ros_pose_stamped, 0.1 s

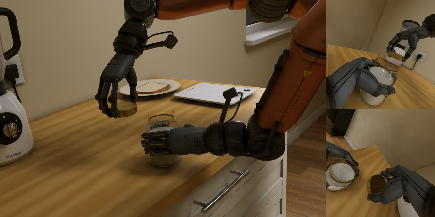R 693 -134 1021, 0 0 -100, 63 78 0, 51, tips 14 8 105, 18 72 105, 3 72 105, -11 67 102. L 623 -108 961, 49 -84 -23, -87 -48 -10, 59, tips 14 -4 104, 17 -75 105, 3 -74 105, -11 -75 102. Camera 655 599 1250, -6 -95 -31, -99 9 -9
right_pose: {position: {x: 0.6932, y: -0.1343, z: 1.0211}, orientation: {x: -0.332, y: -0.943, z: 0.000, w: 0.000}}
right_gripper: {position: 0.0512}
right_thumb: {thumb_x: 0.0141, thumb_y: 0.0082, thumb_z: 0.1046}
right_index: {index_x: 0.0178, index_y: 0.0716, index_z: 0.1054}
right_middle: {middle_x: 0.0029, middle_y: 0.0725, middle_z: 0.1053}
right_ring: {ring_x: -0.0106, ring_y: 0.0666, ring_z: 0.1019}
left_pose: {position: {x: 0.6226, y: -0.1078, z: 0.9608}, orientation: {x: 0.657, y: -0.425, z: 0.556, w: 0.280}}
left_gripper: {position: 0.0586}
left_thumb: {thumb_x: 0.0137, thumb_y: -0.0036, thumb_z: 0.1044}
left_index: {index_x: 0.0169, index_y: -0.0753, index_z: 0.1052}
left_middle: {middle_x: 0.0032, middle_y: -0.0742, middle_z: 0.1054}
left_ring: {ring_x: -0.0105, ring_y: -0.0748, ring_z: 0.1020}

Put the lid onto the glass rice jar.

right_pose: {position: {x: 0.6740, y: -0.1222, z: 1.0426}, orientation: {x: -0.253, y: -0.967, z: 0.000, w: 0.000}}
right_gripper: {position: 0.0364}
right_thumb: {thumb_x: 0.0151, thumb_y: 0.0512, thumb_z: 0.0906}
right_index: {index_x: 0.0169, index_y: 0.0439, index_z: 0.1003}
right_middle: {middle_x: 0.0032, middle_y: 0.0570, middle_z: 0.1023}
right_ring: {ring_x: -0.0104, ring_y: 0.0615, ring_z: 0.1012}
left_pose: {position: {x: 0.6227, y: -0.1076, z: 0.9608}, orientation: {x: 0.657, y: -0.425, z: 0.556, w: 0.281}}
left_gripper: {position: 0.0440}
left_thumb: {thumb_x: 0.0162, thumb_y: -0.0485, thumb_z: 0.0925}
left_index: {index_x: 0.0166, index_y: -0.0520, index_z: 0.1034}
left_middle: {middle_x: 0.0035, middle_y: -0.0611, middle_z: 0.1034}
left_ring: {ring_x: -0.0105, ring_y: -0.0677, ring_z: 0.1021}
